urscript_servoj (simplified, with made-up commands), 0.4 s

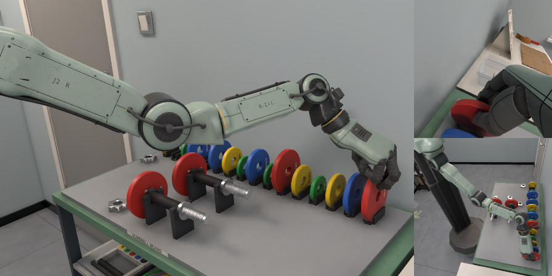R joints -12 50 47 -29 -68 76, 886 90 119, 24 17 -96, 59 -81 0, 8, tips 20 43 148, 31 70 150, 9 71 149, -13 51 67. Torso joints 668. Base. Camera 387 -696 554, 13 93 -33, 98 -17 -8
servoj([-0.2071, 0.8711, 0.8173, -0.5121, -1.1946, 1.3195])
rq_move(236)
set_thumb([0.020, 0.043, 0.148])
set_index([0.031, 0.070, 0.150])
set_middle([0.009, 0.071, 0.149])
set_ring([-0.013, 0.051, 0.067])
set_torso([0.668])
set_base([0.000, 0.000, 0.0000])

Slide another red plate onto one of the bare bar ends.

servoj([-0.2080, 0.8674, 0.8738, -0.5025, -1.2382, 1.2933])
rq_move(255)
set_thumb([0.025, 0.081, 0.130])
set_index([0.027, 0.049, 0.141])
set_middle([0.007, 0.053, 0.140])
